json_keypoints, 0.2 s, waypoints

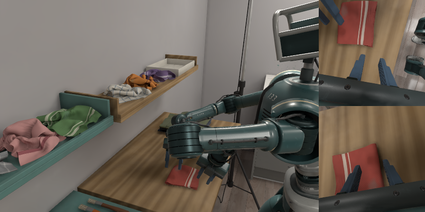R 483 -6 853, -8 54 -84, 99 10 -3, 50. L 323 77 887, 35 -25 -90, -93 1 -37, 31. Base. Camera 138 973 1509, 37 -87 -33, -92 -39 1
{"right": {"points": [493.3, -70.6, 953.7, 448.8, -8.9, 854.6, 518.1, -2.1, 852.2]}, "left": {"points": [280.4, 106.9, 994.8, 299.1, 77.0, 877.2, 346.8, 76.5, 896.2]}, "base": [0.0, 0.0, 0.000]}

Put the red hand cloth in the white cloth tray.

{"right": {"points": [494.5, -69.9, 942.3, 449.3, -6.2, 844.8, 518.8, -2.6, 839.9]}, "base": [0.0, -0.1, 0.000]}
